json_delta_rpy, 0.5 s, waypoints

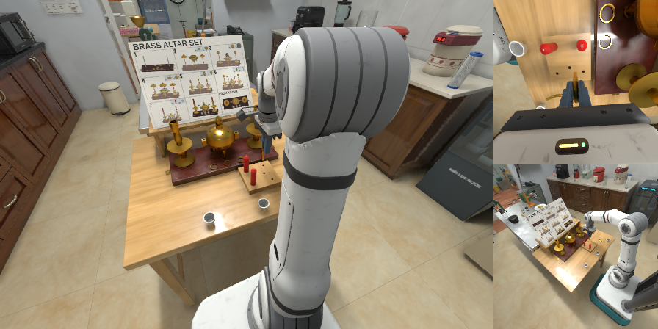R 466 -155 127, -1 -1 -100, 100 -3 -1, 9. Base. Head -23 43. Camera 0 118 550, 67 -29 -68, -39 -92 0

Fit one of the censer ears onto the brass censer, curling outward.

{"arm": {"position": {"x": 118.0, "y": 30.0, "z": 38.5}, "rotation": {"roll": -0.8, "pitch": -0.3, "yaw": 0.0}, "grip": 0.00}}
